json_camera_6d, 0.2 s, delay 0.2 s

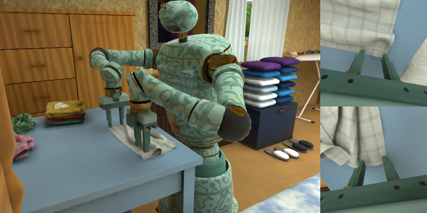R -185 69 994, 2 95 30, -86 17 -48, 40. L -58 126 770, 1 95 30, 56 24 -79, 40. Base. Camera 1204, -1 -95 -30
{"right": {"position": [-0.185, 0.069, 0.994], "rotation": [0.508, 0.254, -0.823, -0.861, 0.167, -0.480], "gripper": 0.040}, "left": {"position": [-0.058, 0.126, 0.770], "rotation": [0.825, -0.180, 0.536, 0.565, 0.238, -0.790], "gripper": 0.040}, "base": [0.000, 0.000, 0.000]}

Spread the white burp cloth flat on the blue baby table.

{"right": {"position": [-0.184, 0.078, 0.997], "rotation": [0.508, 0.251, -0.824, -0.861, 0.156, -0.483], "gripper": 0.040}, "left": {"position": [-0.059, 0.145, 0.775], "rotation": [0.830, -0.172, 0.531, 0.558, 0.244, -0.793], "gripper": 0.040}, "base": [0.000, 0.000, 0.000]}
